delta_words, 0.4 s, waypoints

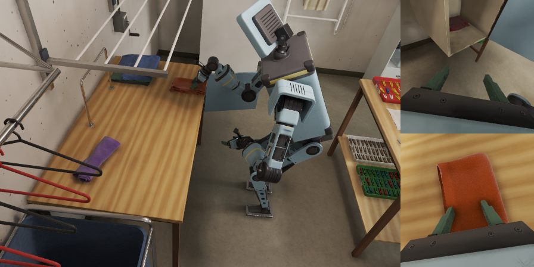R 22 1185 1711, -56 83 6, 12 1 99, 62. L 264 1379 1409, -45 56 69, 84 1 54, 80. Base. Camera 1994, 4 69 73, 100 -6 0

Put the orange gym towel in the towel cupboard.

R right 23 down 2 near 3 tipaway 0 open 1 L right 0
